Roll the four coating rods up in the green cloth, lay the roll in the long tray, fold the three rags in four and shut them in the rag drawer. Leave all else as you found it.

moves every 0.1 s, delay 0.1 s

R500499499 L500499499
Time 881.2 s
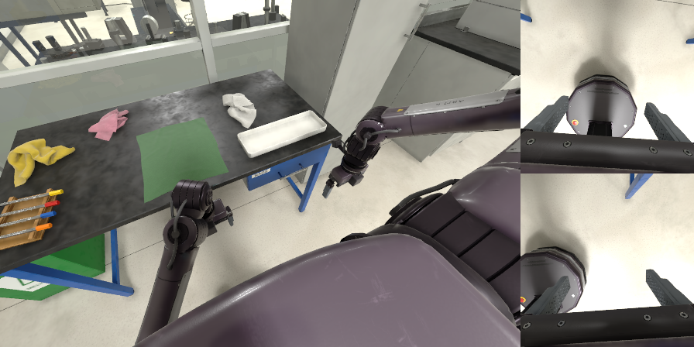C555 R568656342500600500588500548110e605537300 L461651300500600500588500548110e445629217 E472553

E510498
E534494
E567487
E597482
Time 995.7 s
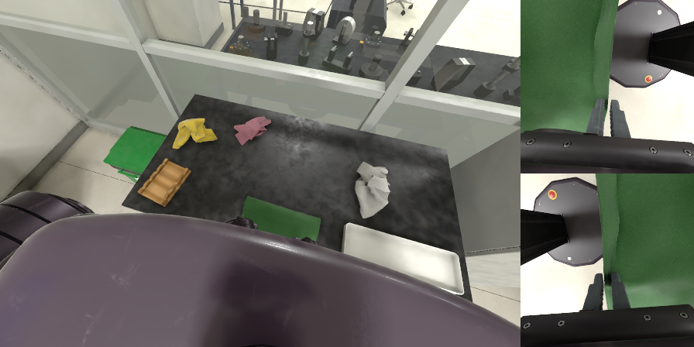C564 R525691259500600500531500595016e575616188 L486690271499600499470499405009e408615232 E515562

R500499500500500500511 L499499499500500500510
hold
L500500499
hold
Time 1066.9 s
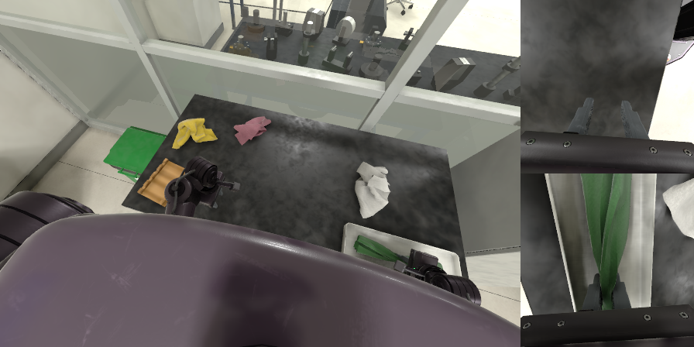C564 R617688260510592538526461588012e542622197 L458675309500600500471500404039e447622222 E515562

hold
hold
hold
R499498499
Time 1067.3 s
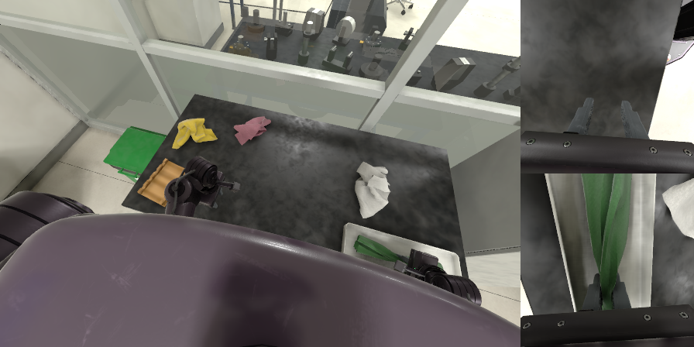C564 R616688260510592538526461588012e542622197 L458675309500600500471500404039e447622222 E515562

hold
hold
hold
R499498499500500500506
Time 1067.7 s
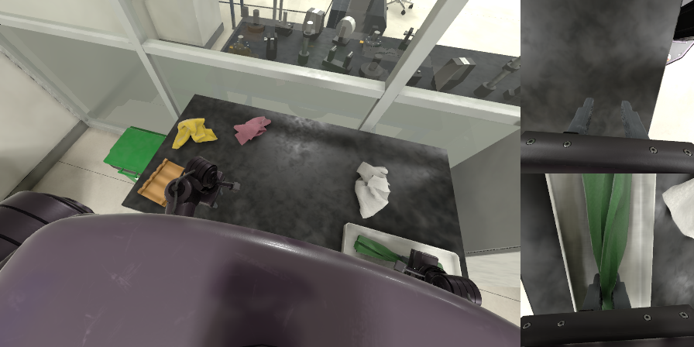C564 R616688260510592538526461588012e542622197 L458675309500600500471500404039e447622222 E515562

hold
R500500500500500500510
R500500500500500500505
hold
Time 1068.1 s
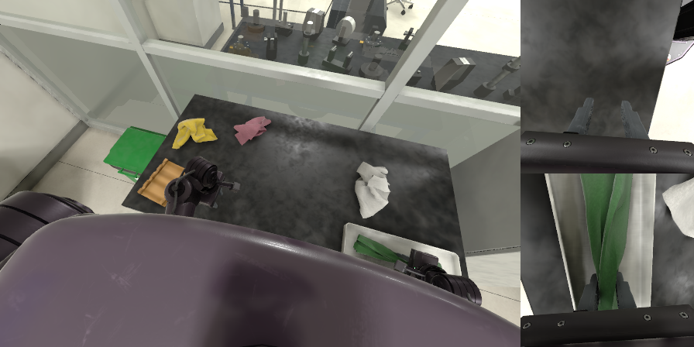C564 R617688260510592537526461588022e542622197 L458675309500600500471500404039e447622222 E515562

R499499499
hold
hold
hold
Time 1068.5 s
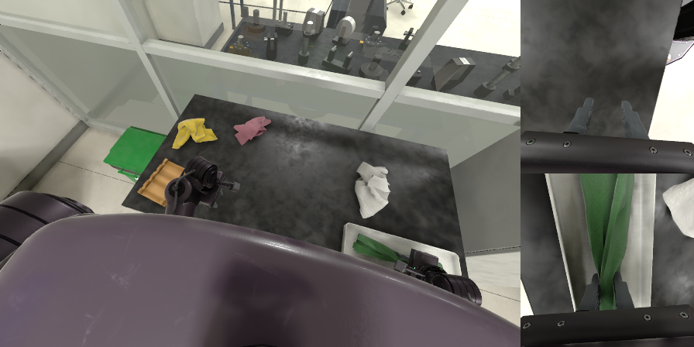C564 R617688260510592537526461588017e542622197 L458675309500600500471500404039e447622222 E515562

hold
R499499499501500500508
hold
hold
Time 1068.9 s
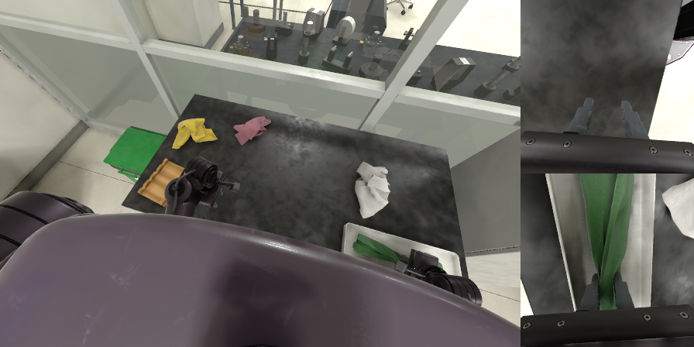C564 R616688260510592538526461588024e542622197 L458675309500600500471500404039e447622222 E515562

hold
R499499500500500499509
hold
R499499500500500500500
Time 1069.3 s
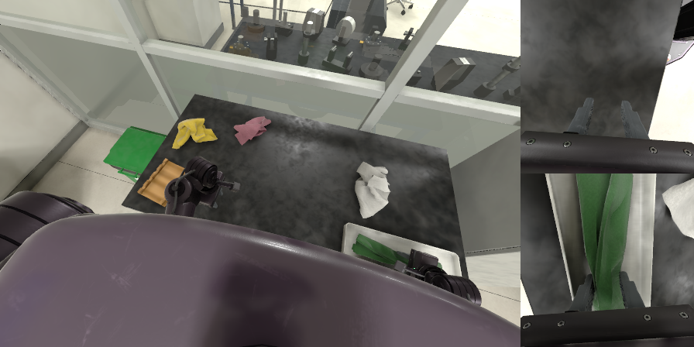C564 R616688260510592538526461588034e542622197 L458675309500600500471500404039e447622222 E515562

hold
hold
R499502498499500500500
R499504496499500501500
